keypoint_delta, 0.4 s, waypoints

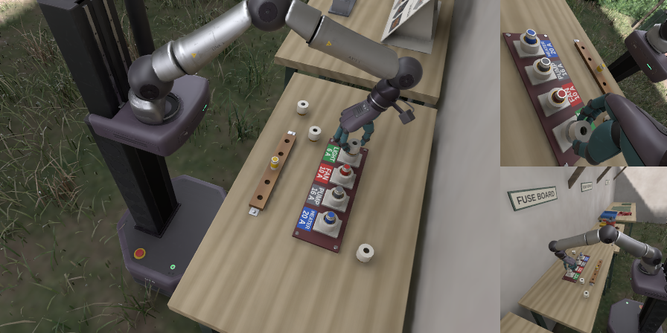R 293 774 674, 18 98 1, -98 18 -13, 29, tips 14 25 124, 24 69 125, 5 69 124, -10 43 56, -22 42 51. Base. Camera 848, 0 79 61, 100 0 0

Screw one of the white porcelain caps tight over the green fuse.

R503500509478505467510498502t505520494i498490497m500490497r500500500l501499501 B500500500
